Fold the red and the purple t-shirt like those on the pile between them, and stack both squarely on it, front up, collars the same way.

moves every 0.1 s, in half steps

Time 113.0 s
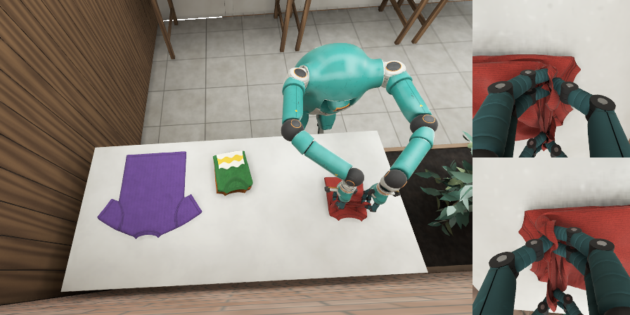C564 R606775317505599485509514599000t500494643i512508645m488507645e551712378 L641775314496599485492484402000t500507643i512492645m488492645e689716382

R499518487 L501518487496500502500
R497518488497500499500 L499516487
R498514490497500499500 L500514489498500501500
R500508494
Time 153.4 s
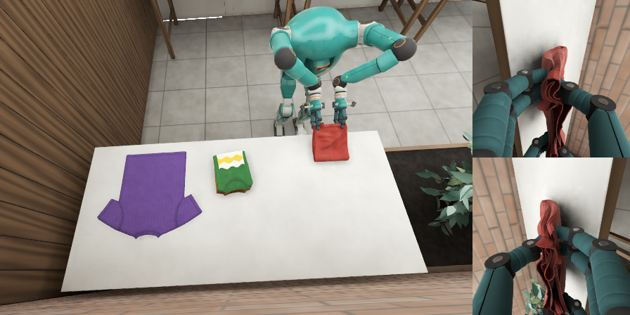C564 R596772418503546411498589546003t500490644i512510645m488510646e547689458 L633772419503546411502411454002t500508643i512489645m488490645e679688464

R499470487516500502500e462474518 L500468489515500500500e548484517
R500470485516500502500e454486514 L503470486515500500500e542482518
R498470484517500500500 L501470482515502500500t500489495e528476521
R499468481517500500500 L499468481515500500500e531482518
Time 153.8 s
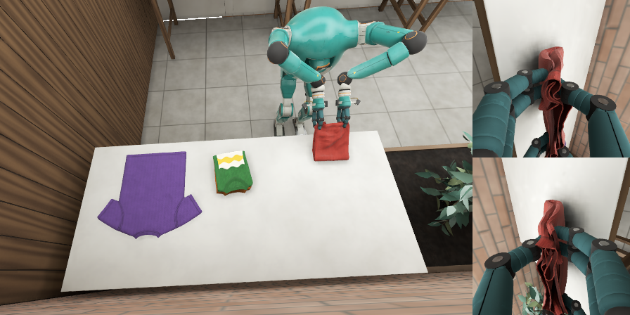C564 R596766415503557418498582557003t500490643i512510645m488510646e538684462 L633766416503557418502418444002t500508643i512489645m488490645e687683469

R499470481516500502500 L500470483517500500500e536494514
R499472481516500502500e477488513 L503472481517500500500
R499472481518500501500e475500508 L503470480515500500500
R497474482518502501500e480496508 L501470480515500500500
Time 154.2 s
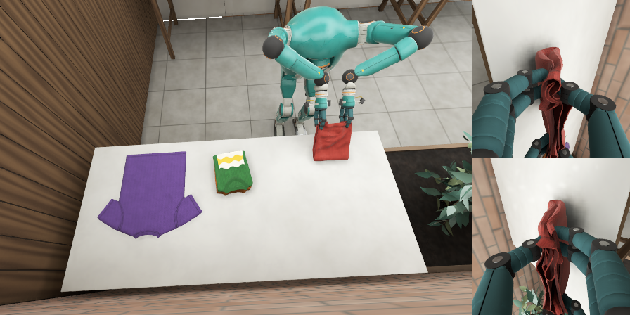C564 R597760411503567426497574567003t500490643i512510646m488510646e533681465 L633760413503567426502425433001t500508643i512488645m488489646e693681472

R500474483515500500500 L501472482516500502500
R500472485515500500500 L501472482516500502500
R500474485518500501500 L501474482515500500500e510502503
R500476483518500501500 L501474482515500500500e510508498
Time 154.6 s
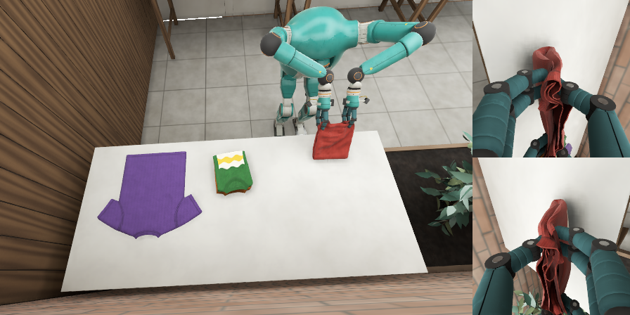C564 R597754408503576435497566575003t500490643i512510646m488510646e532679467 L633754409503575434503434425001t500507643i512488645m488489646e695679474

R499476481518500501500 L501476482517500500500e506506498
R499476481516502502500 L501476482517500500500e498504496
R500478483516500502500 L501476482515500500500e495502498
R500478485518500501500 L501476482515500500500
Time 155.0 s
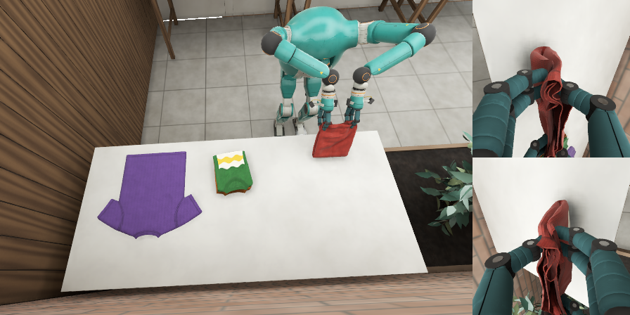C564 R597749404502583444496556583003t500490643i512511646m488510646e533678468 L633749406502583445503445417001t500507643i512488645m488489646e695680473

R499478487517500500500 L502476484515500500500
R499476487517500500500 L502476484517500500500
R500478489518500501500 L501478487517500500500
R499478492516500502500 L501478491515500500500
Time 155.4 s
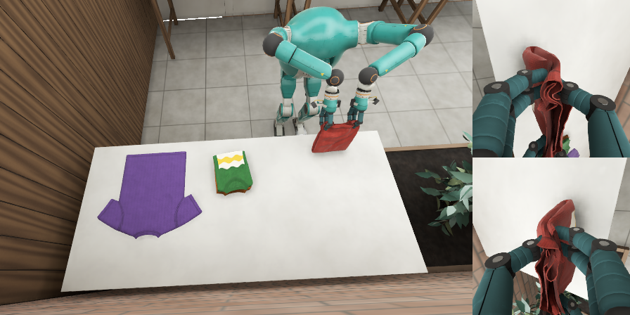C564 R597744401502590456496544590003t500491643i512511646m488510646e535679466 L633744403502590456503456410001t500507643i512488645m488489646e692680472

R498478494515500500500 L502478495515500500500
R499478498515500500500 L501476497513500501500
R500478500513500501500e517494500 L501476497513500499500
R501476502511502500500 L500476500511500500500
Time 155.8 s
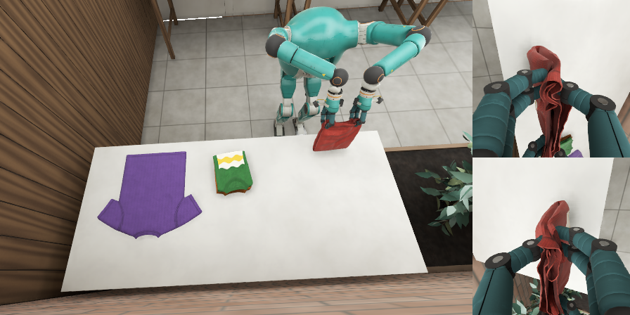C564 R597739401501594466496534594003t500491643i512511646m488510646e538679465 L633739402501594466503466406001t500507643i512488645m488489646e690681471

R500474504509502501500 L501476502511500500500
R500476504512500502500 L502476504511498500500e485492500
R499476503512500502500 L500476504511498500500t500489495e483490500
R498478505511500500500 L500476504511500500500
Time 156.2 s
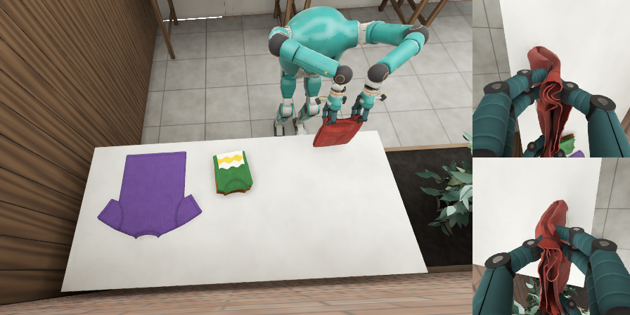C564 R597733402501596474496526596003t500491643i512511646m488510646e541678465 L633733403501597474504474404001t500507643i512488645m488489646e687679471

R499480507511500500500 L502478504511500500500
R498480505511500500500 L502480504511500500500
R500480506511500500500 L500482506511500500500i500511496
R500482506511500500500 L501482508509500501500
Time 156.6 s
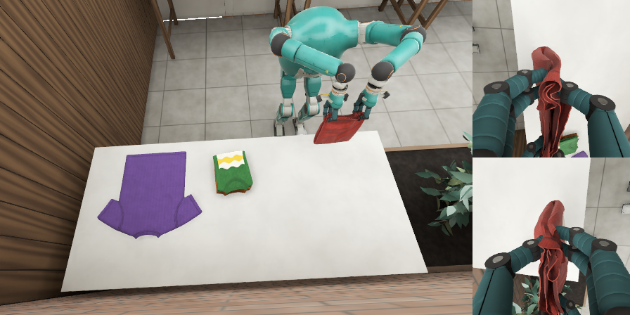C564 R597729403501598480496520598003t500491643i512511646m488510646e543678465 L633729404501598481504481402001t500507643i512488645m488489646e683679470

R499482509509500501500 L501482508506500500500
R498484512507500501500 L500484511506500500500
R499484513507500501500 L499484513508500499500
R499486513507500501500 L499486513506500500500
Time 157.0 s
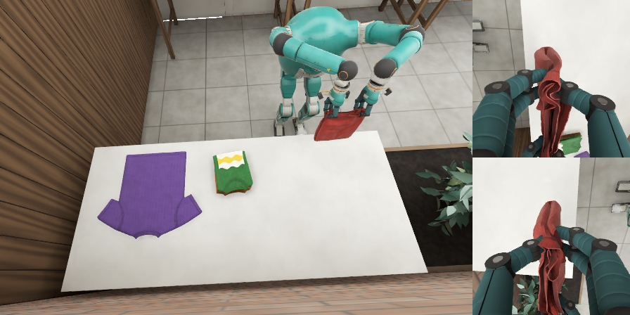C564 R597725406500599488496512599003t500491643i512511646m488510646e545678465 L633725407501599488504488401001t500507643i512488646m488489646e682679470

R500486515506500500500 L500488515506500500500
R498488516506500500500 L502488516507500501500
R498488516506500500500 L500488515507500501500
R499492509504500500500 L501492508
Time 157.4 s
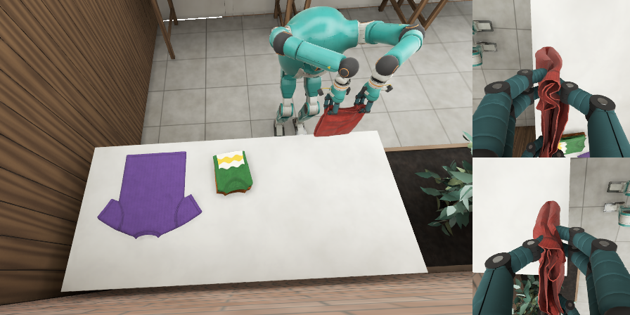C564 R597723409501600492496508600003t500491643i512511646m488511646e545677465 L633723410500600492504492400001t500507643i512488646m488489646e682678470

hold
L501500502
hold
hold
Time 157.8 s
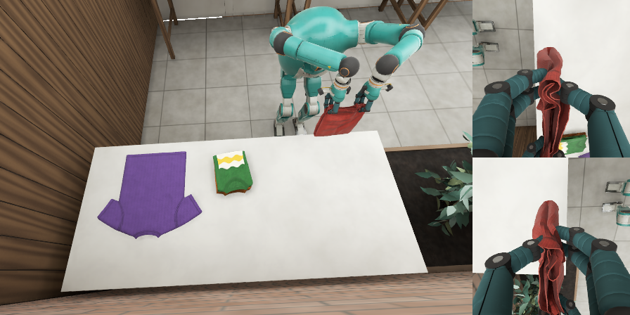C564 R597722409500600493496507600003t500491643i512511646m488511646e546677465 L633722411500600493504493400001t500507643i512488646m488489646e682678470

hold
hold
hold
hold
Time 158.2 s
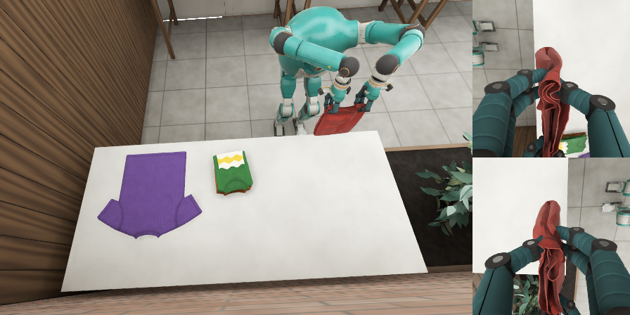C564 R597722409500600493496507600003t500491643i512511646m488511646e546677465 L633722411500600493504493400001t500507643i512488646m488489646e682678470

hold
B501499500
B502497500
L499500498 B504494500
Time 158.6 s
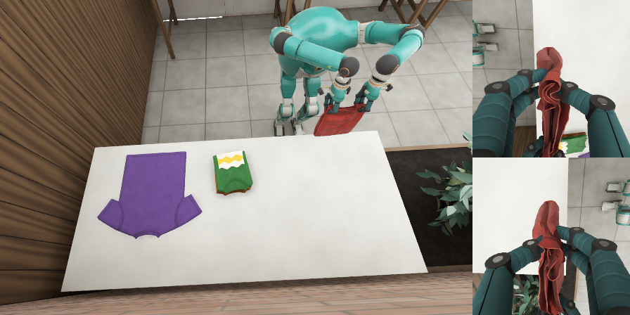C564 R596722409500600493496507600003t500491643i512511646m488511646e545677465 L633722411500600493504493400001t500507643i512488646m488489646e681678470

B505491500
B506488500
R498500501 B508486500
B509484500
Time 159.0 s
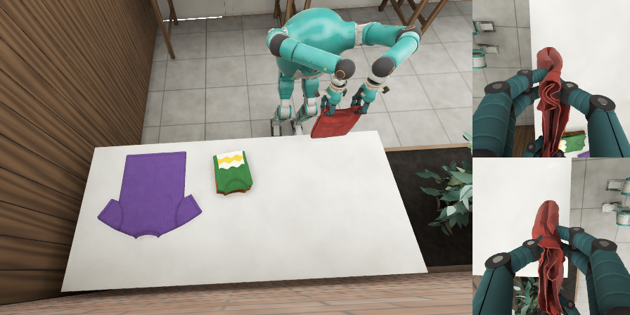C564 R592722406500600493496507600003t500491643i512511646m488511646e540677462 L628722408500600493504493400001t500507643i512488646m488489646e676678467

B510482500
B512479500
B513477500
B514475500
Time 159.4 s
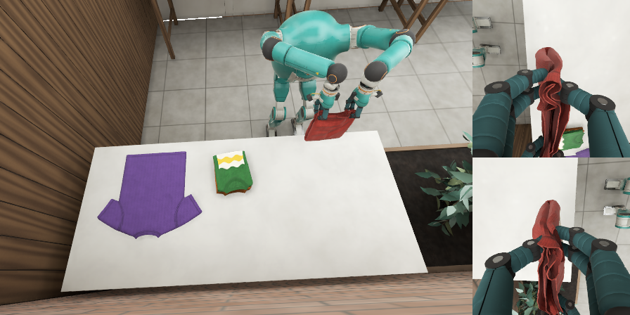C564 R583722401500600493496507600003t500491643i512511646m488511646e532677457 L619722402500600493504493400001t500507643i512488646m488489646e668678462

B515474500
B516472500
B517470500
B518468500
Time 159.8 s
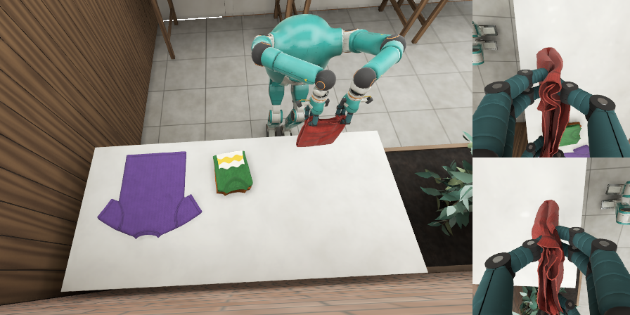C564 R571722393500600493496507600003t500491643i512511646m488511646e520677449 L607722395500600493504493400001t500507643i512488646m488489646e656678454

B519466500
B520465500
B521464500
B521463500
